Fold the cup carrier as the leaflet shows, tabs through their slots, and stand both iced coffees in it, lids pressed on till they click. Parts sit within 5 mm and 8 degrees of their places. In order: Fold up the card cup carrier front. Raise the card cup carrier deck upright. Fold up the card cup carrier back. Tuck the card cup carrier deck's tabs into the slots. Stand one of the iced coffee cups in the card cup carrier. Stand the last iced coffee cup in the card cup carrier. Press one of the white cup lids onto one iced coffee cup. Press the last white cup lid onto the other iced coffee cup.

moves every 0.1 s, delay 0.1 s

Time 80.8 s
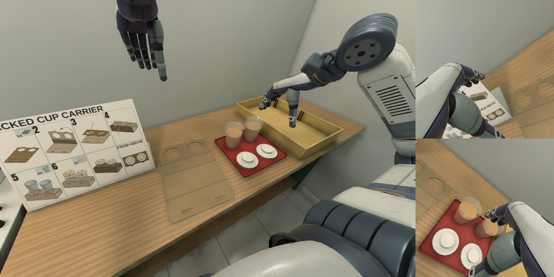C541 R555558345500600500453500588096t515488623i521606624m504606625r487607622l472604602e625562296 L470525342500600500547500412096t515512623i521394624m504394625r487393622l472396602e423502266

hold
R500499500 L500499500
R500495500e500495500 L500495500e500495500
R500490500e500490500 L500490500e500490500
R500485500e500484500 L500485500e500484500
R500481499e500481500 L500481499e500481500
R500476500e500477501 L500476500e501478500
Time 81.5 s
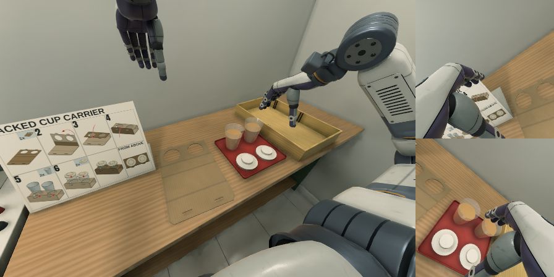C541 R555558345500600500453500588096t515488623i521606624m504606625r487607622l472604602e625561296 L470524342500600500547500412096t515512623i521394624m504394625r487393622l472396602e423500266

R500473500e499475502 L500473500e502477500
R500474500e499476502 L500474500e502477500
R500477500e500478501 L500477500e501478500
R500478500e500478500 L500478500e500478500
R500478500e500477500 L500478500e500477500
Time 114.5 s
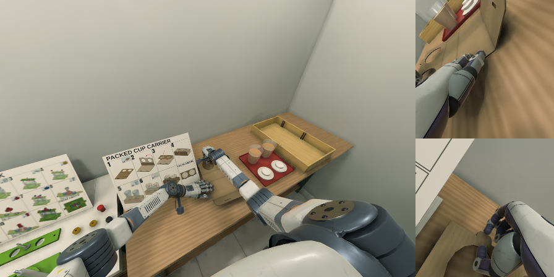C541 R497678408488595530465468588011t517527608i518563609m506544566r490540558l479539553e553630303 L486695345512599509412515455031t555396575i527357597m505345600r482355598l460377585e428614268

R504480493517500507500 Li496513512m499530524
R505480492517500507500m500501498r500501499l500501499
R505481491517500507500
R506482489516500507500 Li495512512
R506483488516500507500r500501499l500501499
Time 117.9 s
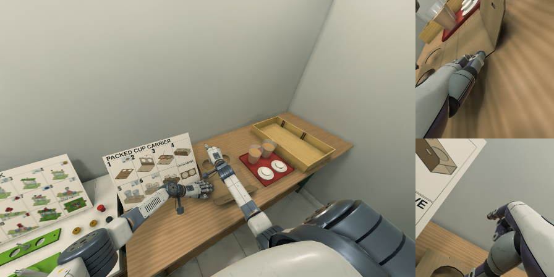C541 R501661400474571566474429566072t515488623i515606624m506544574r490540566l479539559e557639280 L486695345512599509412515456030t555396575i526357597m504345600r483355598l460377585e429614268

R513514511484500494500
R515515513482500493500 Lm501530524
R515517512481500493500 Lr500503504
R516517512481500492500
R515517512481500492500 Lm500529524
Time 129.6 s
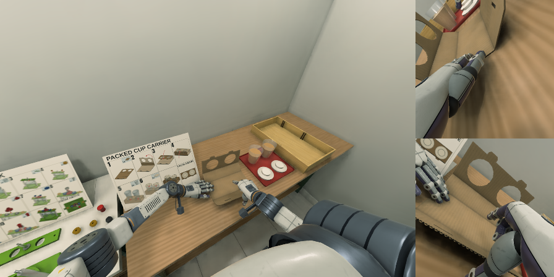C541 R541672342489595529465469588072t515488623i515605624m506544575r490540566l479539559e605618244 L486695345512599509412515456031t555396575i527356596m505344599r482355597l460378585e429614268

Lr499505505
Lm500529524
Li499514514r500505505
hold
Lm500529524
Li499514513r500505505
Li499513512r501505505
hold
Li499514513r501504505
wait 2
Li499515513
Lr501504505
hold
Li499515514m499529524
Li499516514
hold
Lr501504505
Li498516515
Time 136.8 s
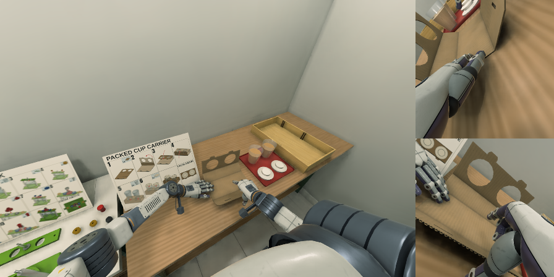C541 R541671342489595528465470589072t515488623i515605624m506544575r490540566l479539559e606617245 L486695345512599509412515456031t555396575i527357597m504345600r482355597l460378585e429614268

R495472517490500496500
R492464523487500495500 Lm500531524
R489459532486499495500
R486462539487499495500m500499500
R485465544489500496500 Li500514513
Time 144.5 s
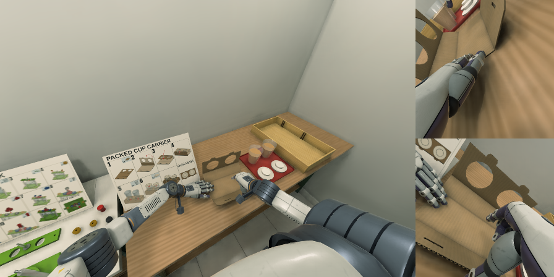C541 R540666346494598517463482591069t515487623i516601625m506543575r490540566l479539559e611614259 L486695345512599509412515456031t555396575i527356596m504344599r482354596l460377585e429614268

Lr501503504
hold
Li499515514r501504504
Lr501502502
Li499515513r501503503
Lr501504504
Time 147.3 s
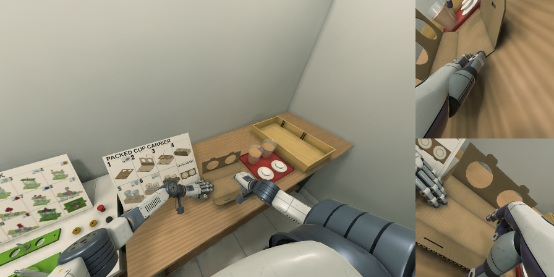C541 R540666346494598517463482591070t515487623i516602625m506543575r490540566l479539559e611614259 L486695345512599509412515456031t555396575i527356596m504344599r482355597l460377585e429614268

Lm499529524
Li499515515r501504504
Lr501504505
Lm499530524
Li499514514r501505505
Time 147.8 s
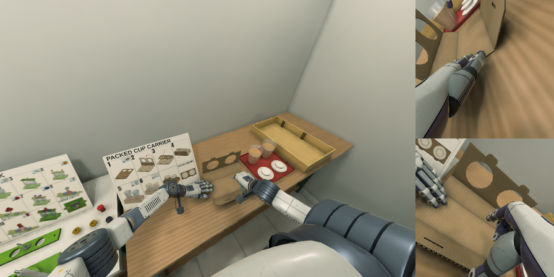C541 R540666346494598517463482591070t515487623i516602625m506543575r490540566l479539559e611614259 L486695345512599509412515456031t555396575i527356597m504345600r483355598l460377585e429614268

Li499515514r501504504
Li499514513m499530524r501504504
Li499514513
hold
Lm499530524
hold
Li499513512r500504504
hold
hold
Li499514512
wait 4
Li499514513
hold
hold
hold
Li499513512
hold
Lr501504505
hold
Lr501503504
hold
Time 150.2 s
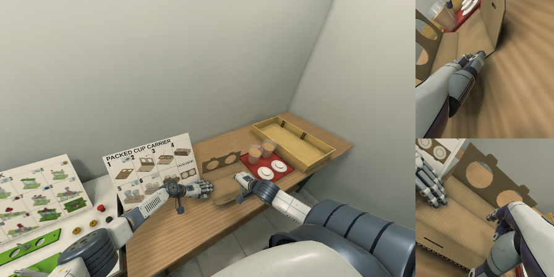C541 R540666346493598517463482591070t515487623i516602625m506543575r490540566l479539559e611614259 L486695345512599509412515456030t555396575i527357597m504345600r482355598l460377585e429614268

hold
Lr501502503
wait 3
Lr501503503
hold
Lr501502502
Li499512512
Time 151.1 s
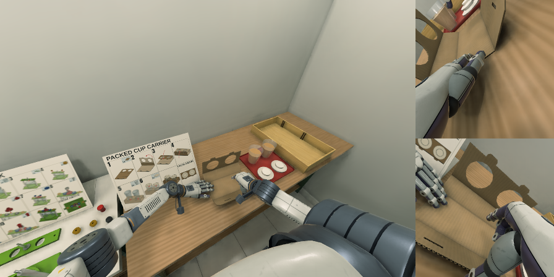C541 R540666346493598517463482591070t515487623i516603625m506543575r490540566l479539559e611614259 L486695345512599509412515456031t555396575i527357597m504345600r483355597l460377585e429614268

Lr501503502
Lm499531524
Lr500503503
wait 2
Lr500504504
Li500513513
R500500505499500500500 Lr501504505
R499493508497500499500 L495528494r501503504
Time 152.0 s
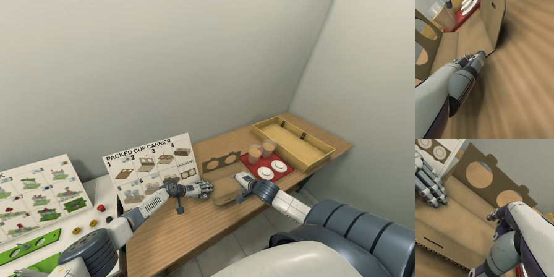C541 R540665346494598516463482591070t515487623i516603625m506543575r490540566l479539559e611614259 L486695345512599509412515456031t555396575i527356597m504345599r482355597l460377585e429614268

R496483514495500498500 L494528493i500512512
R493471524493500497500 L493528492m500530524
R489464532492500497500e502489556 L492528492i500512511
R486462540492500497500 L491528491
R483466545492500497500 L490528490r501504505
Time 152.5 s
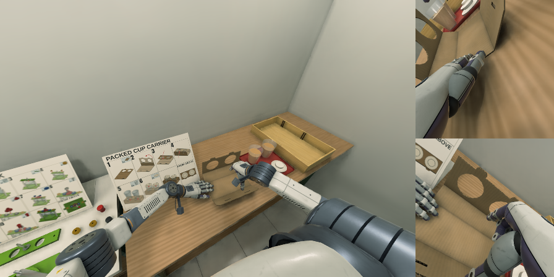C541 R536651356498600506463493593071t515487623i516603625m506543575r490540566l479539559e612610280 L486695344512599509412514455032t555396575i526356596m504344599r482354597l460377585e427613268

R481474550493500498500 L489528490i500514513r501505505
R480486551496500498500 Li501515514m501530525
R481501548498500499500
R484516538498500499500 Lr501506507
R491530522 Li502516515
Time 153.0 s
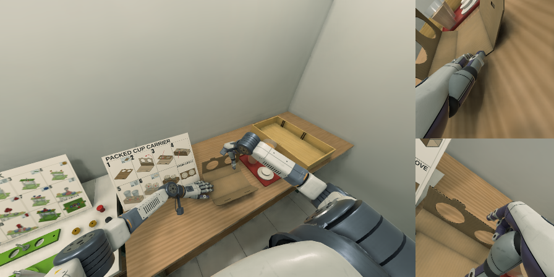C541 R527646377501600499463502593071t515487623i516603625m506543575r490540566l479539559e598612302 L485695344511599508412514455032t555396575i526355595m503343598r482354596l460377585e426613267

R497535508498500500500 Lm502531526r502506507
R500530502499500500500 Lr502507508
R500520501 Li502517516
R499511502500500499500 Lr502508508
Li502518516
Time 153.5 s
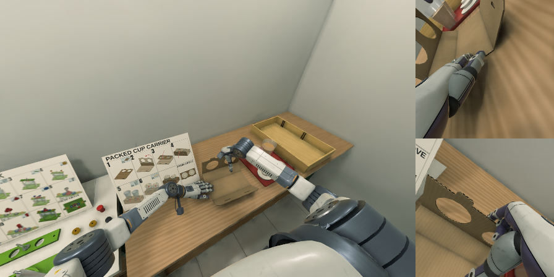C541 R526657378501600497463503593071t515487623i516604624m506543575r490540566l479539559e595615301 L485695344511599508412514455032t555396575i526355595m504343598r482354596l460377585e426613267

Lr502508508
Rm500501499 Lr501508509
Li502518516
Li502518517m502531526
R499503503499500500500 Li502519517r501509509
hold
Rm500499500
Lm502532526r501509509
Li502520517
Lr501509510
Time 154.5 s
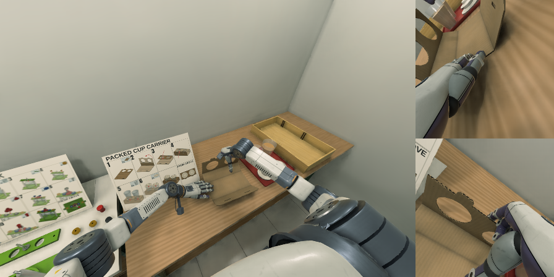C541 R526657378501600497463503593071t515487623i516604624m506543574r490540566l479539559e595615301 L485695344511599508412514455031t555396575i527356596m504344599r482355597l460377585e426613267

hold
hold
Rm499500500 Lr501508508
hold
hold
Lr501509509
hold
hold
hold
Rm501500500
R499502503
hold
Li502520517
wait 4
Li501520517
hold
Lr500509509
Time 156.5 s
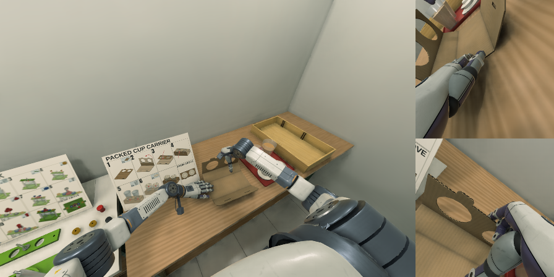C541 R526657378501600497463504593071t515487623i516604624m506544574r490540566l479539559e595615301 L485695344511599508412514455031t555396575i527356597m504344599r483355597l460377585e426613267

hold
hold
hold
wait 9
Lr500510508
hold
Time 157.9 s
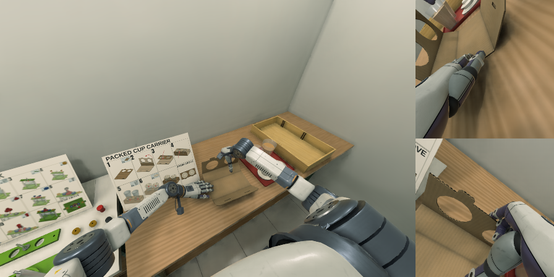C541 R526657378501600497463504593071t515487623i516604624m506544574r490540566l479539559e595615301 L485695344511599508412514455031t555396575i527356597m504344599r482355597l460377585e426613267

R500502501 Li501521517
R502501493497500499500 Lr500507507
R505499485495500498500 Lr500508509
R507499479493500497500 Lr500506507
R508501477491500497500i499502499 Lr500508508
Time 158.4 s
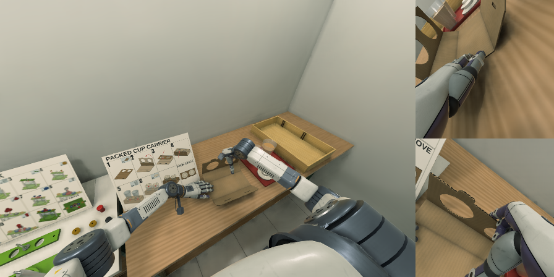C541 R529656372503600492463509592071t515487623i515604624m506544574r490540566l479539559e598614300 L485695344512599508412514455031t555396575i527357597m504344599r482356597l460377585e426613267

R507505481488500495500 Lr501509509
R505511487486500494500i500502499 Lr501510510
R501519498487500495500
R498524504490500497500 Li501520517
R502519497497500499500i500503499 Lr501509509
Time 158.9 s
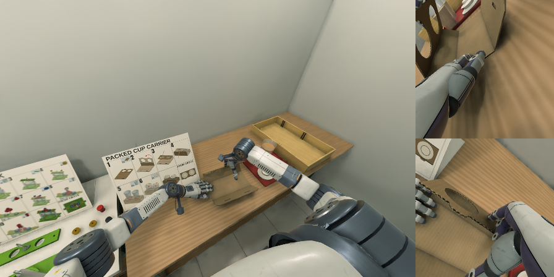C541 R531661366510596474464528589071t515488623i515604624m506543574r490540566l479539559e596613302 L485695344511599508412514454031t555396575i527357597m504345599r482356598l460377585e426613267

R508512483503500501500
R512509474506500502500 Li501520517
R512511473506500502500 Lr500509509
R510513476505500502500i500496501 Lr500508509
R509514479504500502500i500494502
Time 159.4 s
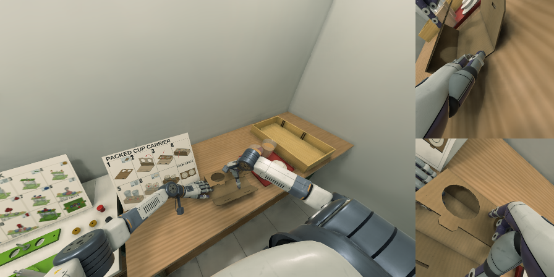C541 R535665355507598483463519591075t515488623i515611621m506544574r490540566l479539559e606612290 L485695344511599509412514454031t555396575i527357597m504344599r482355598l461378586e426613268

R508510480507500503500i500493503 Ll499499499
R508505480512500505500i500493503 Lr501507508
R507503482515500506500i500493503
R506505485516500506500i500494502 Lr500507507
R505509489516500507500i500495502 Lr500509508
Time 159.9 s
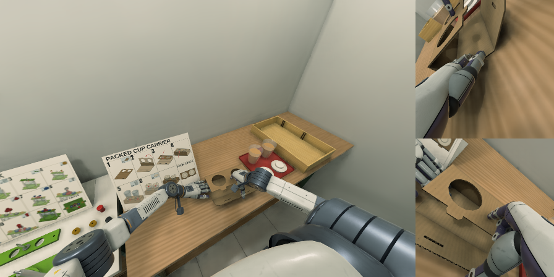C541 R539667346499600503463497593072t515488623i515605624m506544574r490540566l479539559e613610271 L485695344511599509412514454031t555396575i527357597m504345599r482355598l460377585e426613267

R504511491516500507500i501496501 Lr500508507
R503513492516500506500
R503513493515500506500 Li501519516r500507506
R502510497510500504500i500501500 Lr500507506
Ri500504499 Li501518516r500506505
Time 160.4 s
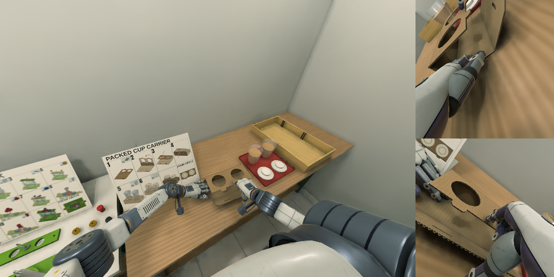C541 R541672342489595528465470589069t515488623i516600626m506544574r490540566l479539559e609615248 L485694344511599509412514454030t555396575i527357598m504345600r482356599l460377585e426613268

R499502504 Lr500505504
Ri500503499 Lr500504503
R499502503 Li501517515r500503502
Lr500502501
Lr500501500
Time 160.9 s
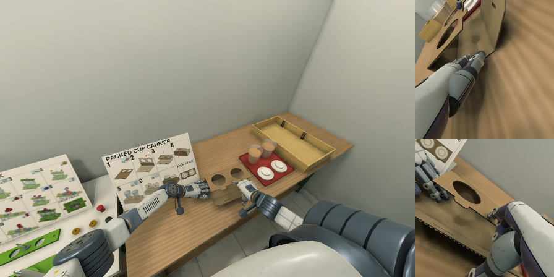C541 R541672342488595529465469588072t515487623i516607623m506544574r490540566l479539559e608615247 L485695344511599509412514455031t555396575i527357597m504345600r482356599l459377585e426613267

Li501517515r500500499
Ri499499500 Lr500500498l501500500
Li501516514r499499497
Lr499498496
Lr499498495
Li501518516r499498495
Lr499497494
Lr499497494
Lr499497493
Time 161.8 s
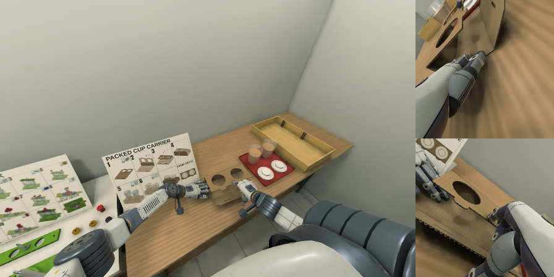C541 R541672342488595529465469588071t515488623i515604624m506544574r490540566l479539559e609615247 L485695344511599508412514454032t555396575i527355596m504343598r482353595l460377585e426613267

Ri500502499 Li501519517r500497493
Lm501532526r501501501
Li501520517r501504507
Lr501505508
hold
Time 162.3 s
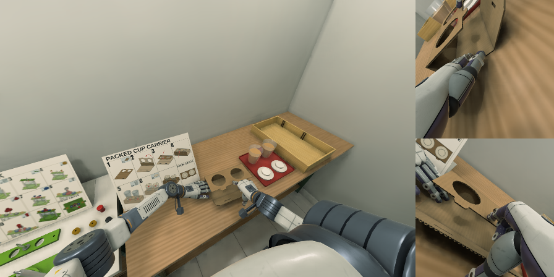C541 R541672342488595529465469588071t515488623i515604624m506544574r490540566l479539559e609615247 L485695344511599508412514454032t555396575i527355595m504343598r482353594l460377585e426613267

Li501521517
Ri500503499 Li501521518
Lr500503503
Li501521518m502532526r500503504
Lr500504504
Lr500504505l499500500
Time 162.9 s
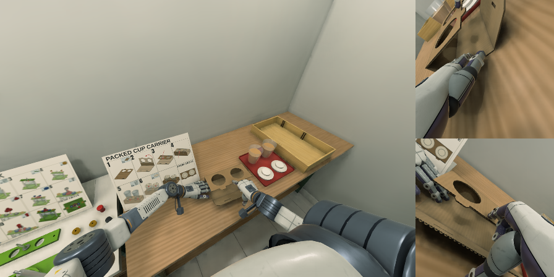C541 R541672341488595529465469588073t515488623i515608623m506544574r490540566l479539559e609615247 L485695344511599508412514454032t555396575i527356595m504343598r482353595l460377585e426613267

Ri500498500 Li501522519
Lr500504505
Ri500498500
Ri500499500 Ll501500500
Li501522519r500505505
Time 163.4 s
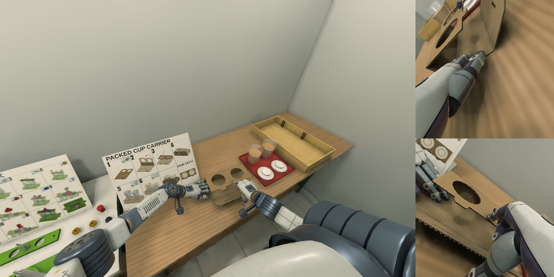C541 R541672342488595529465469588071t515488623i515604624m506544574r490540566l479539559e609615247 L485695344512599508412514455032t555396575i527356596m504344598r482354596l460377585e426613267

Ri500502499 Li501523519
Ri500503498 Lr501505506
Ri500504498 Lr501505506
Ri500505497
hold
Ri500505497
